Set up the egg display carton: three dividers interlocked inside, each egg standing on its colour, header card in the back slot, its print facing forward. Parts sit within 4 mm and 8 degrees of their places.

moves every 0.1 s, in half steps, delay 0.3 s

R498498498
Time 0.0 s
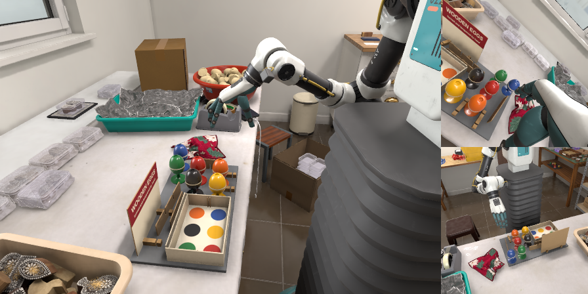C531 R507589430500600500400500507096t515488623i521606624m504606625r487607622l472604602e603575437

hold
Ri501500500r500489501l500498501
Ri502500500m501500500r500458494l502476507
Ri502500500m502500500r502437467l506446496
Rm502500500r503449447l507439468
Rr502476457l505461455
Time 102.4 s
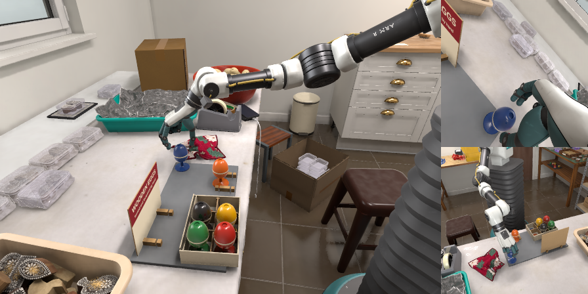C531 R465612438501600500402501483059t515510624i524584625m506583625r490540566l478539559e568549434

R504506499
R506498499
hold
hold
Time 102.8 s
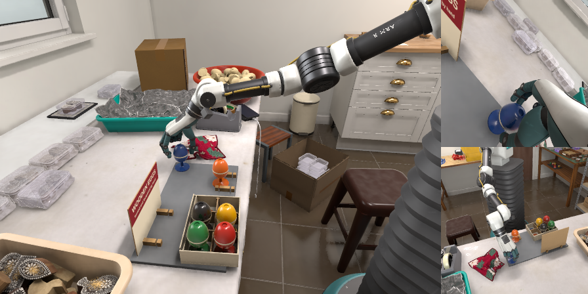C531 R465619438500600500402500483059t515510624i524584625m506583625r490540566l478539559e565550429

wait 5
R506494499t500505500i500495500m500495500
hold
Rt500505500i500495500m500495500
R505494497t500504500i500495500m500495500
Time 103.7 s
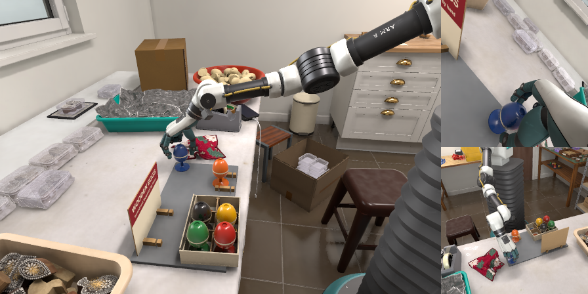C531 R465620438500600500402500483059t515510624i524584625m506583625r490540566l478539559e565550429

Rt500504500i500495500m500495500
Rt500504500i500495500m500495500
Rt500504500i500495500m500495500
Rt500502500i500499500m500499500
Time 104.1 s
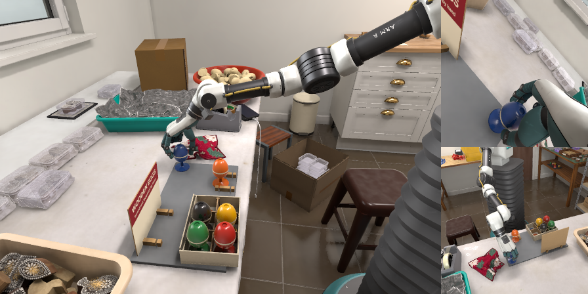C531 R465619438500600500402500483047t515515624i524578625m506577625r490540566l478539559e566550429

Rt500507499i499498500m500497499r500500499l501500499
Rt501513498i499496499m500496498r500500497l501500497
R504484499t501513498i499495499m500494498
R505464497t501514498i499493499m500492498r500500497
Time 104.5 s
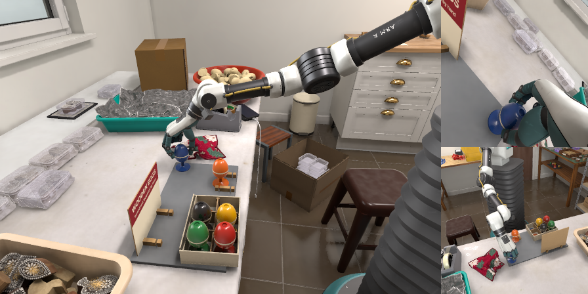C531 R465619438500600500402500483043t515516625i524574625m506574626r490540566l478539559e566551429

R510440492r500500497l501500498
R516426481i499493499l501501498
R531428462r500500497l500501498
R544444438
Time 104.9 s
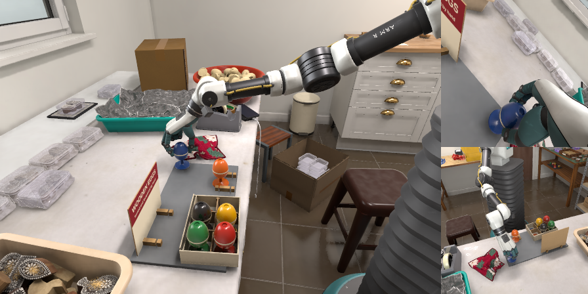C531 R465616438500600500402500483040t515518624i524574625m506573625r490540562l479539556e567551431

R559466417r500501497l500500498
R564484406
R566492404m500493498r500501498l500501498
R564498404
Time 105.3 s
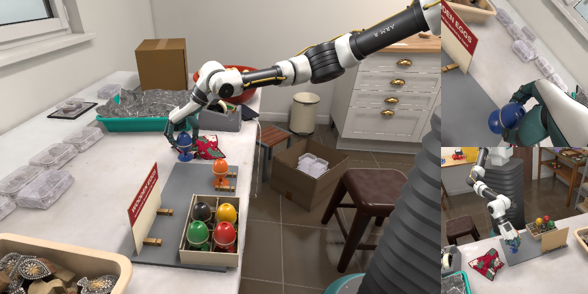C531 R471604430499600500402500483040t515518624i524574625m506573625r490540559l479540554e574549443

R564498406
R564498404r500501499l500501499
R566496404
R566498404
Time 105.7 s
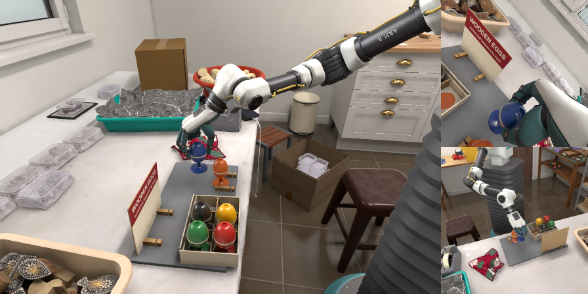C531 R483603411499600500402499483040t515518624i524574625m507573625r490541557l478541552e582552448

R561498409r499501499
R556498414
R543504434
R530514456
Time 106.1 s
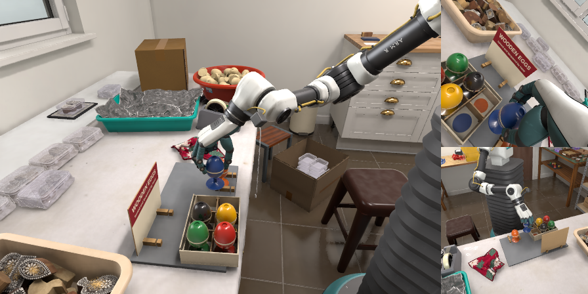C531 R496603393499600500401499483040t515518624i524574625m507573625r490542556l478542551e588563440

R515518479
R506512491
hold
hold
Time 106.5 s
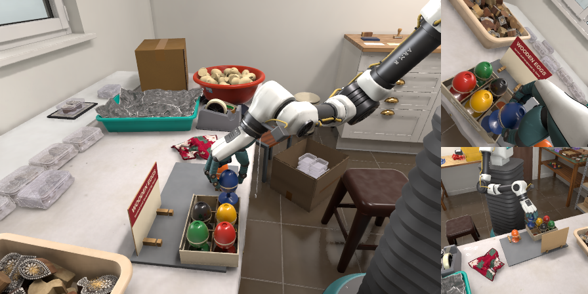C531 R503605381500600500402500483040t515518624i524574625m507573625r490543556l478542551e595573428

hold
hold
hold
R498498500
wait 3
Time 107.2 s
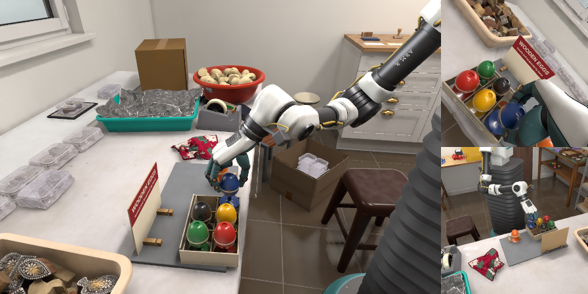C531 R504607381500600500402500483040t515518624i524574625m507573625r490543556l478542551e596575426

hold
R500498500498500500500
R500500500
R500502500497500497500
R500504500
R500506500
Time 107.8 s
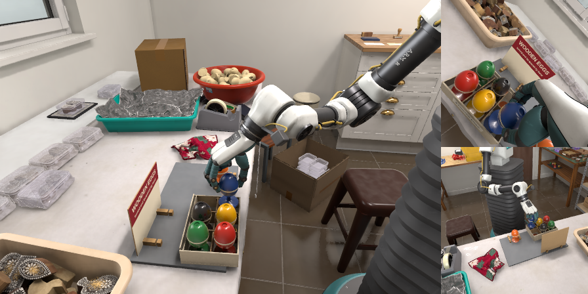C531 R503607381500600499402500483040t515518624i524574625m507573625r490543556l478542551e595574426

R500508498
R502510498
R502508498
R502508498
